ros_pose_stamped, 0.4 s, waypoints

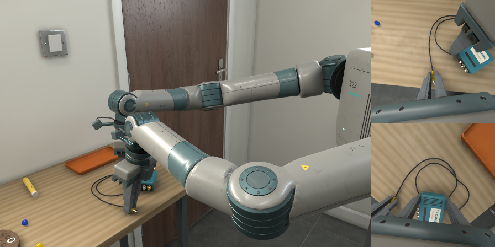R 767 -156 823, 0 0 -100, -14 -99 0, 74. L 755 -19 816, 22 -13 -97, -53 -85 -1, 11. Camera 636 669 1308, -6 -94 -34, -100 7 -2
right_pose: {position: {x: 0.7671, y: -0.1563, z: 0.8234}, orientation: {x: 0.997, y: -0.071, z: 0.000, w: 0.001}}
right_gripper: {position: 0.0743}
left_pose: {position: {x: 0.7549, y: -0.0194, z: 0.8163}, orientation: {x: 0.953, y: -0.276, z: 0.123, w: 0.032}}
left_gripper: {position: 0.0106}

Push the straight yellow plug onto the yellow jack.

right_pose: {position: {x: 0.7672, y: -0.1564, z: 0.8237}, orientation: {x: 0.997, y: -0.072, z: 0.000, w: 0.000}}
right_gripper: {position: 0.0644}
left_pose: {position: {x: 0.7508, y: -0.0213, z: 0.8363}, orientation: {x: 0.972, y: -0.169, z: 0.159, w: 0.034}}
left_gripper: {position: 0.0000}
